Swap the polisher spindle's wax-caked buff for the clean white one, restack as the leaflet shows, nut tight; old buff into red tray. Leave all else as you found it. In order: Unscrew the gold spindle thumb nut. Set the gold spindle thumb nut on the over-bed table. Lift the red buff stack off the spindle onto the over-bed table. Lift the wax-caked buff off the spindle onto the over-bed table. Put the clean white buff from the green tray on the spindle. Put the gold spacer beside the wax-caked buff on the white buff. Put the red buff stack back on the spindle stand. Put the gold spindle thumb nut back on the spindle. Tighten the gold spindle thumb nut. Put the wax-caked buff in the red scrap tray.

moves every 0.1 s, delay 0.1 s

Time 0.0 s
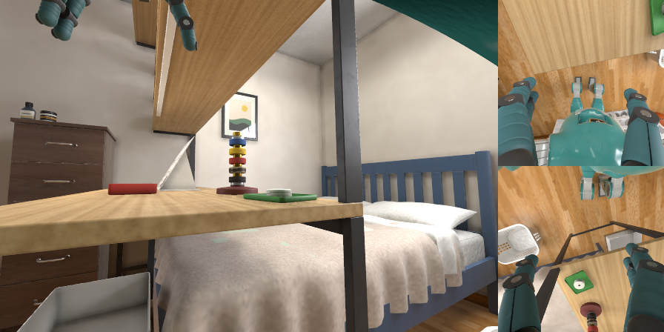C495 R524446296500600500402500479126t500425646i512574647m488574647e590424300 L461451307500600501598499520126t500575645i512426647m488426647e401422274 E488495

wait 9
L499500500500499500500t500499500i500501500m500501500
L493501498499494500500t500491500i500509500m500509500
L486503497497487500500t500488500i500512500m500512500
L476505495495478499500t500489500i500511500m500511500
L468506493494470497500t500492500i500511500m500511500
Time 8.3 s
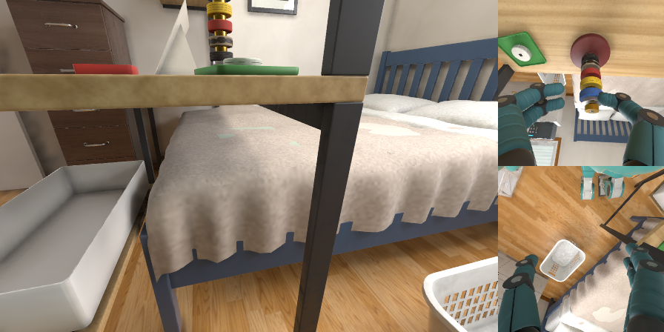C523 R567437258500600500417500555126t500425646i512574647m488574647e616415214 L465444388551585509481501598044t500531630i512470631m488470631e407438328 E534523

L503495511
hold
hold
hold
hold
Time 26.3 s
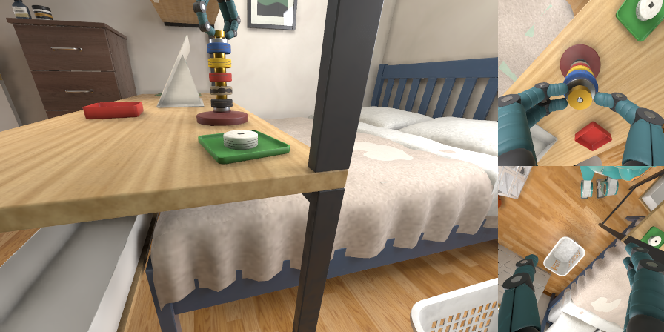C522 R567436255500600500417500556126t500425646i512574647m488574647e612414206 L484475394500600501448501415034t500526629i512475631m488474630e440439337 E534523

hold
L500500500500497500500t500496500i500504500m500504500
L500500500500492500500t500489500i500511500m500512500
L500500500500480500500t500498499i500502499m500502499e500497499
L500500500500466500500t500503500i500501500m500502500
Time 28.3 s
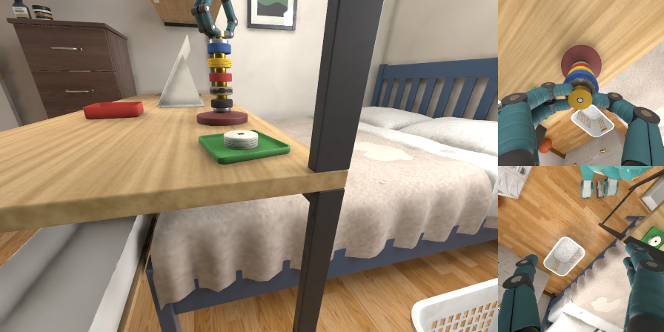C522 R567436255500600500417500556126t500425646i512574647m488574647e612414206 L484475395500600500545500589022t500521629i512482630m488481630e441436337 E534523

L500500500500440500500
L499500500500440501500
L499500500501441501500
L499500500501441501500e500494498
L499500500500441500500
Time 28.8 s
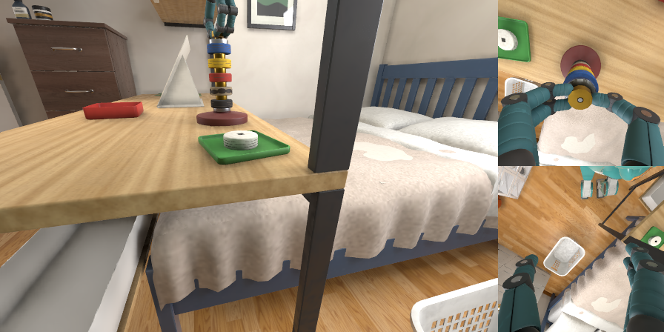C522 R567436255500600500417500556126t500425646i512574647m488574647e612414206 L484476394500600500441500581022t500521629i512482630m488481630e440435336 E534523

L500500500500440500500
L499500500501440500500
L499500500501441501500
L499500500500442500500
L500500500500450500500
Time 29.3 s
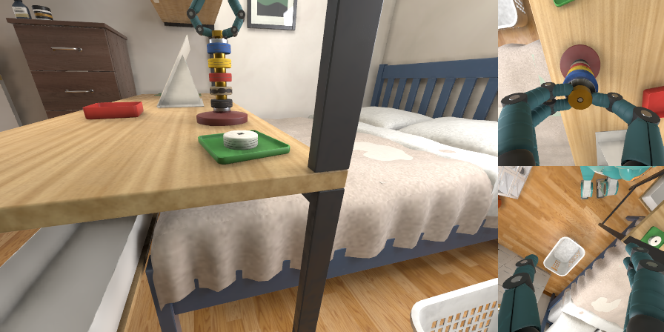C522 R567436255500600500417500556126t500425646i512574647m488574647e612414206 L484475394500600500401500484022t500521629i512482630m488481630e440433336 E534523

L499500500500462500500
L499500500500479501500
hold
L499500500500499500500
hold
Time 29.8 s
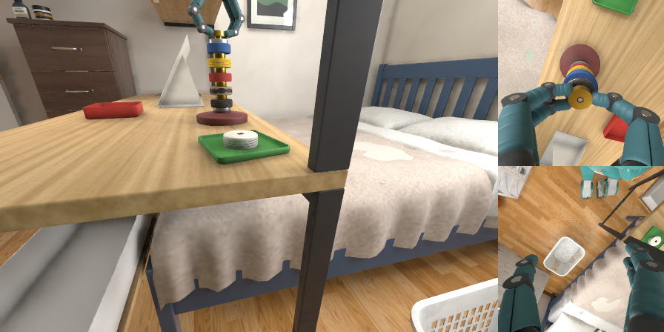C522 R567436255500600500417500556126t500425646i512574647m488574647e612414206 L484475394500600500419500442022t500521629i512482630m488481630e440433336 E534523

Lt500493497i500506497m500507497
L499500500500502500500t500498499i500502499m500502499
L499500500500506500500t500501500i500499500m500499500
L499500500500517500500t500502500i500498500m500498500
L499500500500529500500t500503500i500497500m500497500
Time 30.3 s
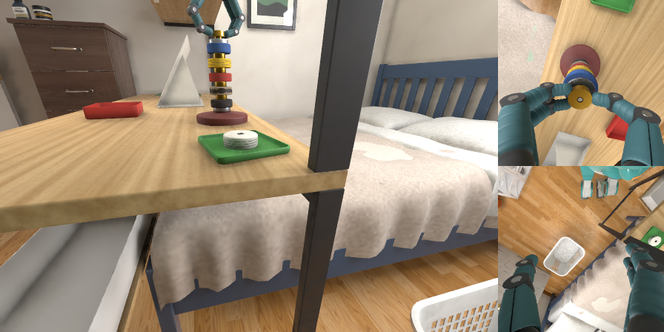C522 R567436255500600500417500556126t500425646i512574647m488574647e612414206 L484475394500600500415500447025t500522629i512480631m488480630e440433335 E534523

L500500500499543500500t500505500i500497500m500496500e502499500
L500500500499553500500i500495499m500495500
L501500500500558499500t500502500m500496500
L500500501500559499500i500498500m500498500
L500500501499560500500
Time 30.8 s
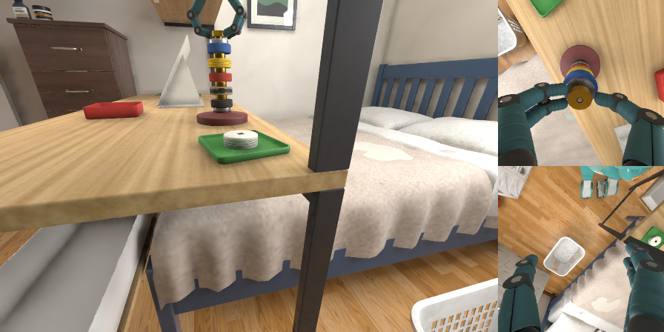C522 R567436255500600500417500556126t500425646i512574647m488574647e612414207 L484475394501600500406501533035t500527629i512474630m488474631e440434336 E534523

L501500501499560500500
L501500501500559500500t500500501
L501500500500559500500e501499500
L501500500499559500500
L501499500499559499500
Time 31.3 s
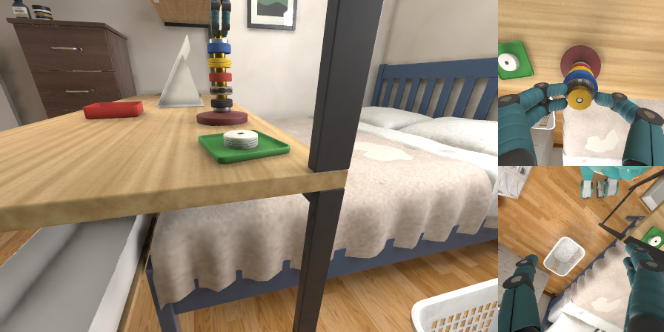C522 R567436255500600500417500556126t500425646i512574647m488574647e612414206 L484475395500600500487500599035t500527630i512474631m488474631e441435336 E534523

L501500500500560499500
L500500500500560500500
L500500499500559500500
L501500499499559500500
L501500500499559500500e501499499
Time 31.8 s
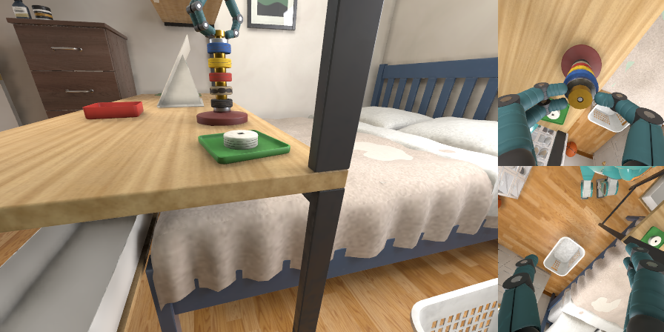C522 R567436255500600500417500556126t500425646i512574647m488574647e612414206 L484475394500600500582500557035t500527630i512474631m488474631e441436337 E534523

L501501500499559500500
L500500499500559499500
L500500499500560499500
L499500499499560500500
L500500499499559500500
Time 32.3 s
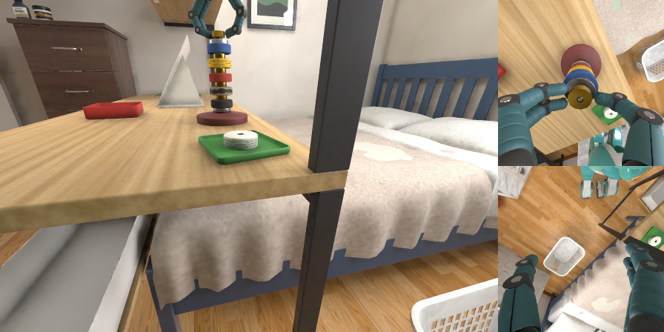C522 R567436255500600500417500556126t500425646i512574647m488574647e612414206 L484475394500600500588500452035t500527630i512474631m488474631e440437337 E534523

L500500500499559500500
L499500500500559499500
L499500500499559499500e498500499
L499500500499558500500
L500500500500553500500
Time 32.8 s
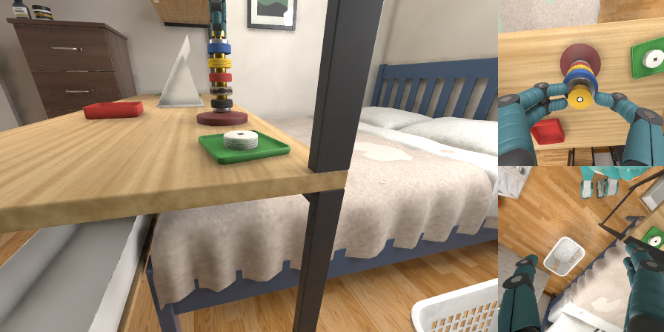C523 R566437254500600500416500555126t500425646i512574647m488574647e612415207 L481477392500600500499500400035t500527630i512474631m488474631e438439334 E534523

L500500500500544500500
L499500500500526500500
L500500500500510500500
hold
hold
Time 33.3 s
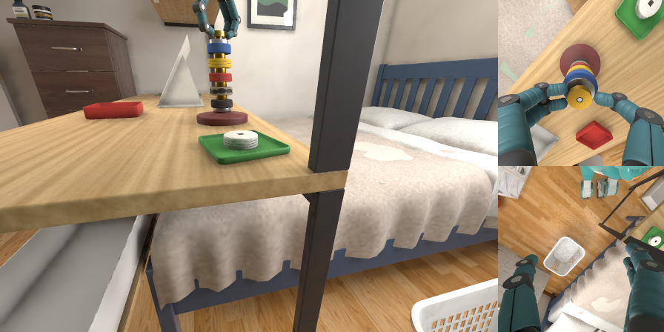C522 R567436255500600500417500556126t500425646i512574647m488574647e612414206 L484475394500600501447500415035t500527630i512474631m488474631e440438337 E534523

L500500500500496500500t500496500i500504500m500504500
L499500500500491500500t500488500i500512500m500512500
L500500500500479500500t500497498i500502499m500502499
L500500500500466500500t500503500i500502500m500502500
L501500500500454500500t500500498i500503498m500502498e501495498
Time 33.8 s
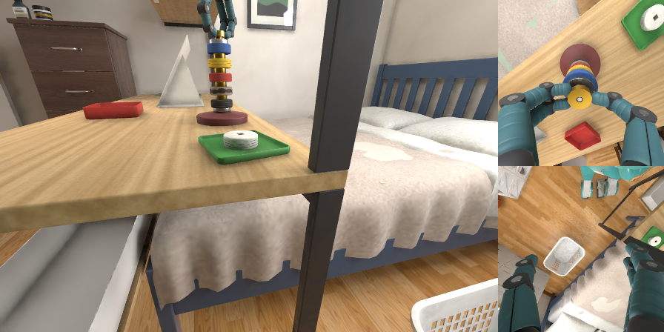C522 R567436255500600500417500556126t500425646i512574647m488574647e612414206 L484475394500600500468500405026t500522630i512479631m488479631e440438337 E534523

L501500500500445500500t500494497i500507497m500507497
L500499500501441500500t500490495i500509496m500509496
L500499500501441500500t500491496m500509497
L500499500501441500500
L500499500500441500500t500491496i500509497m500509497
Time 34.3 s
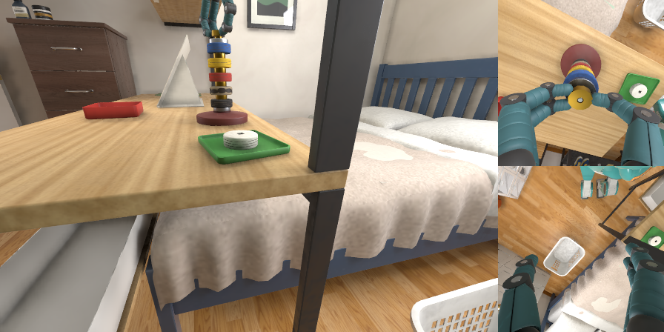C523 R566437254500600500416500555126t500425646i512574647m488574647e612415207 L481476392500600500565500424022t500521628i512482630m488481630e438438334 E534523

L500499500500441501500
L500499500500440501500
L500499500501440500500
L500500500501441500500e499495498
L500500500501441501500
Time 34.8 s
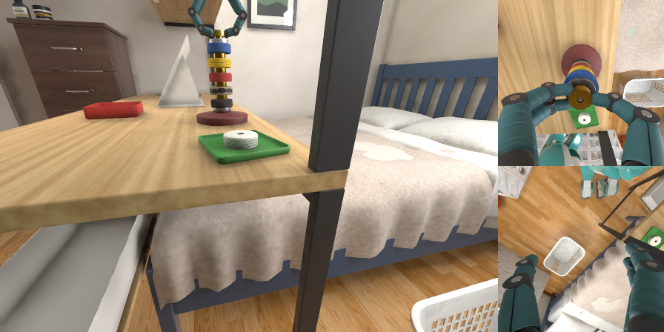C523 R566437254500600500416500555126t500425646i512574647m488574647e612415207 L481476392500600500597500524022t500521629i512482630m488481630e438438334 E534523

L500499500501441501500
L500499500501441500500
L500500501501440500500
L500500501500440500500
L500500500500441500500
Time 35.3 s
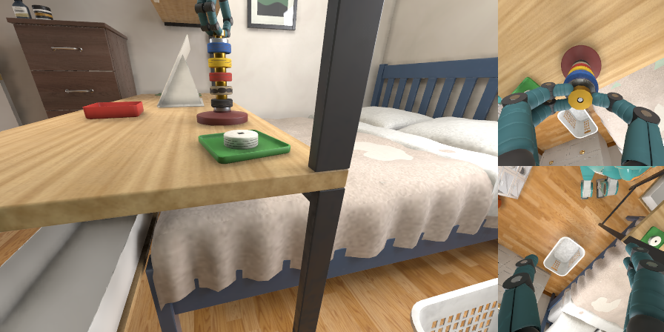C522 R567435255500600500417500556126t500425646i512574647m488574647e612414207 L484475395500600500524500597022t500521629i512482630m488481630e441435337 E534523

L500500500501441501500e500494498
L500500501501440501500
L500499501501440500500
L499500500500441500500
L499500500500441500500
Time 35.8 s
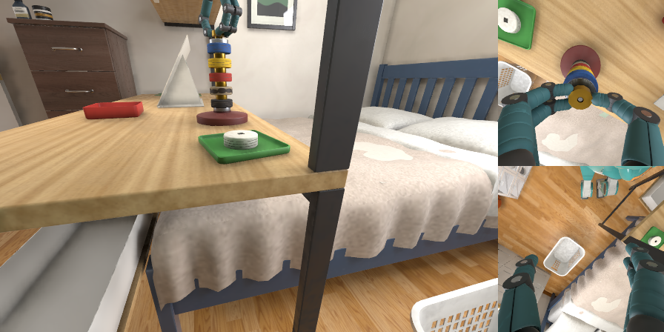C522 R567436255500600500417500556126t500425646i512574647m488574647e612414207 L484475394500600500425500566022t500521629i512482630m488481630e440434336 E534523

L499500500500440501500
L499500500501440501500
L499500500501442500500
L499500500501451500500
L499500500500463500500e501496499
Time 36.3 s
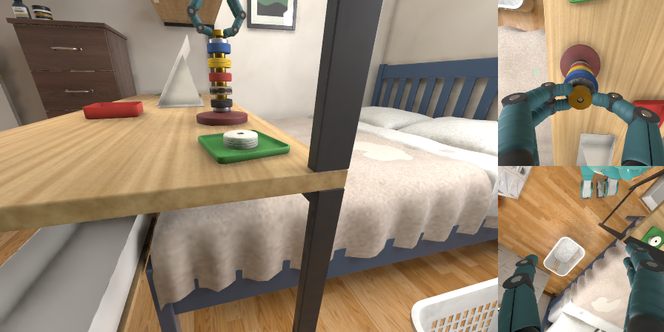C522 R567436255500600500417500556126t500425646i512574647m488574647e612414207 L484475394500600501406501465022t500521629i512482630m488481630e440433336 E534523

L499500500500479500500
L499500500500492500500
hold
hold
L499500500500502500500t500493497i500507497m500507497
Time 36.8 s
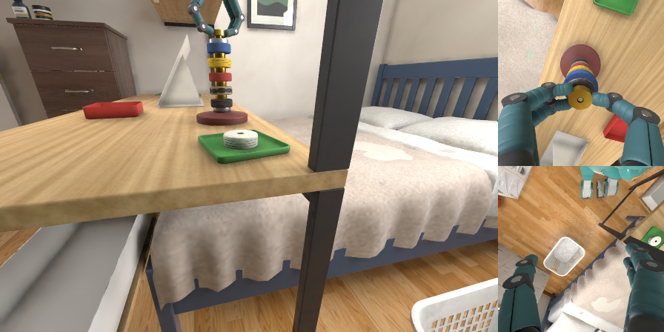C522 R567436255500600500417500556126t500425646i512574647m488574647e612414206 L484475394500600501419501442022t500521629i512482630m488481630e440432335 E534523

L499500500499506500500t500498499i500502499m500503499
L499500500499517500500t500501500i500499500m500499500
L499500501500529500500t500502500i500498500m500498500
L499500501500543500500t500503500i500497500m500497500
L499500500499554500500t500504500i500496500m500496500
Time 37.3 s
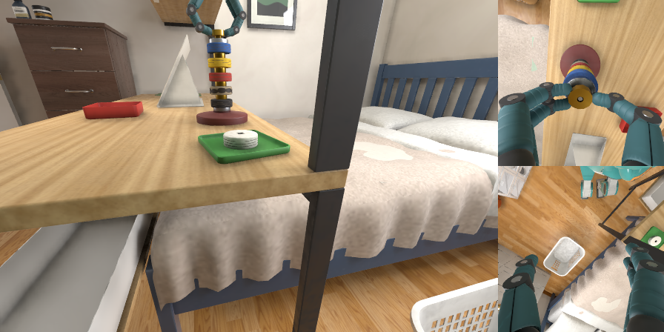C522 R567435255500600500417500556126t500425646i512574647m488574647e612414207 L484475394500600500405500470026t500523629i512479631m488480630e440433335 E534523

L500500500499558500500t500504500i500495500m500495500
L500500501500559500500t500502500
L501500501500560499500i500498500e500500500
L501500500499560500500
L501500500499559500500
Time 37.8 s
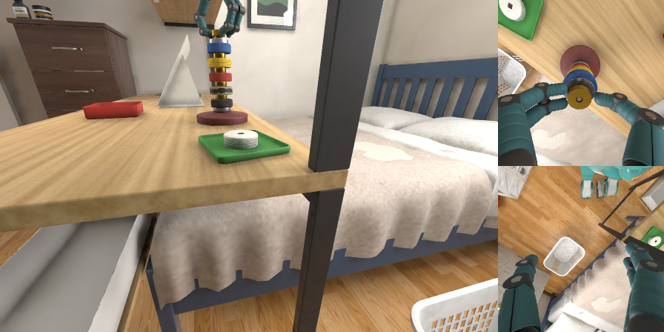C522 R567435255500600500417500556126t500425646i512574647m488574647e612414206 L484475395501600500429500570035t500527629i512474631m488474631e440434336 E534523

L501501501499559500500
L501500500500559499500
L501500500500559499500
L500500500500559500500
L501500500499560500500e502498499
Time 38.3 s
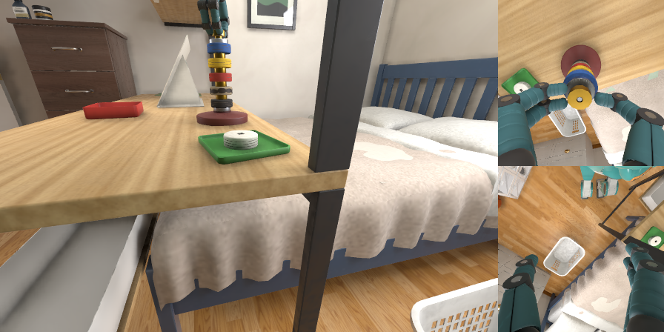C522 R567436255500600500417500556126t500425646i512574647m488574647e612414206 L484475395500600500530500595035t500527629i512474631m488474631e441436337 E534523

L501500500499560500500
L501499499500559499500
L500500499500559500500
L500500499499559500500
L500500499499559500500
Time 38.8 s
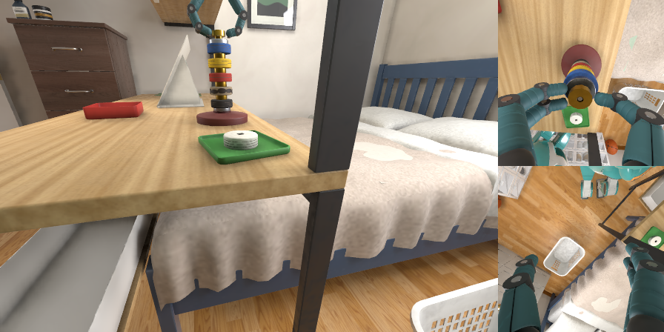C522 R567436255500600500417500556126t500425646i512574647m488574647e612414206 L484475394500600500599500516035t500527629i512474631m488474631e441436337 E534523

L500500500499559499500
L499500500499560499500
L499500499500560500500
L500500499500559500500
L500500500499559500500e500500499
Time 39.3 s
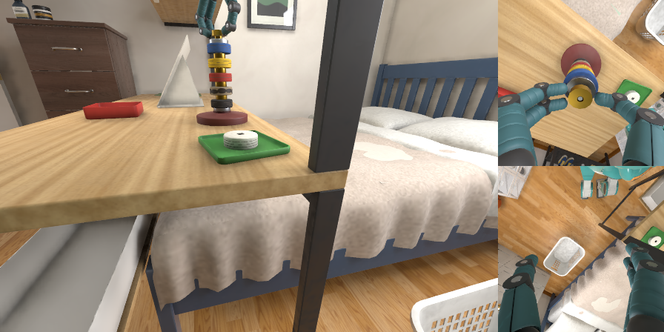C523 R566437254500600500416500555126t500425646i512574647m488574647e612415207 L481476392500600500560500420035t500527629i512474631m488474631e438439334 E534523

L499500500499559499500
L499500500499558499500
L499500500500553500500
L500500500500544500500
L500500500500526500500
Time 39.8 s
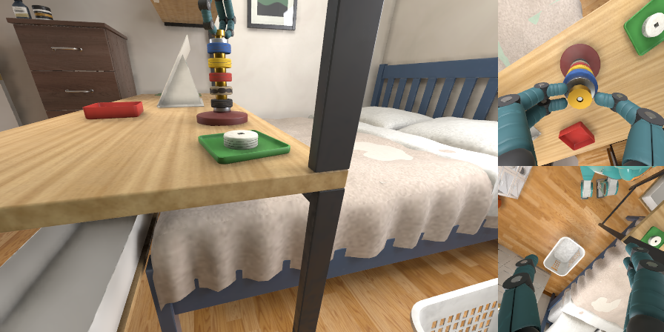C522 R567436255500600500417500556126t500425646i512574647m488574647e612414206 L484475394500600500461500408035t500527629i512474631m488474631e440438337 E534523

hold
L500500500500502500500
hold
hold
L499500500500496500500t500495501i500505500m500504500
